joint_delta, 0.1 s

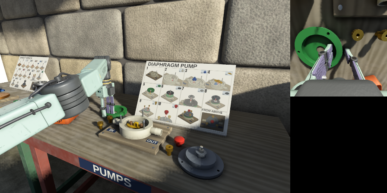R joints 16 103 -95 49 -77 95 -59, 892 107 27, 0 0 -100, -100 -4 0, 36. Torso joints 560. Base. Camera 322 -442 372, 82 47 -33, 49 -87 -1

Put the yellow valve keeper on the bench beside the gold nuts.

R505513506498506513496500 B500500500
